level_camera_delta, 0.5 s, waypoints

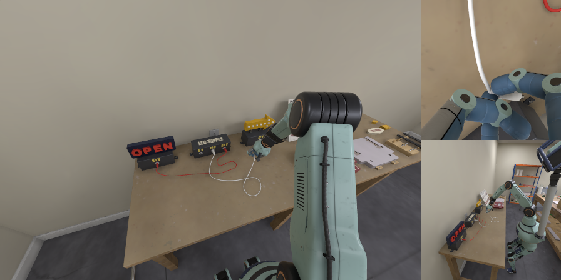R 267 653 573, -17 95 27, -51 -32 80, 16, tips 0 28 100, 9 4 131, -9 4 132. Base. Camera 709, 0 67 74, 100 0 0

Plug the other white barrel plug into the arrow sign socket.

R590508564500529499485t500500499i495500497m504499498 B500500500
